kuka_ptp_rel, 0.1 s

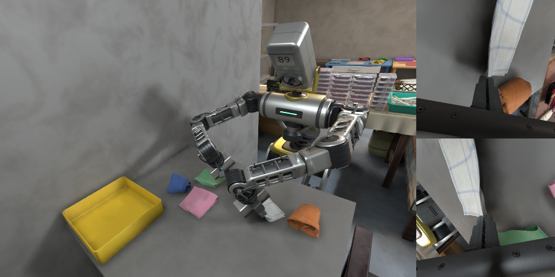R joints 69 38 -74 96 103 -99 -8, 371 -125 55, -45 19 -87, 80 -35 -49, 2. L joints 91 5 -109 54 114 -102 -67, 461 81 55, -44 19 -87, -80 35 49, 2. Torso joints 332. Base. Camera 943 330 637, -63 -63 -45, -68 73 -8

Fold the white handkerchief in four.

R: PTP_REL {A1 0.69, A2 -0.28, A3 -1.44, A4 -1.16, A5 0.01, A6 0.65, A7 -0.85}
R: GRIP(3.5)
L: PTP_REL {A1 -0.77, A2 -1.26, A3 -0.22, A4 -2.66, A5 -0.33, A6 -0.11, A7 -1.31}
L: GRIP(3.5)
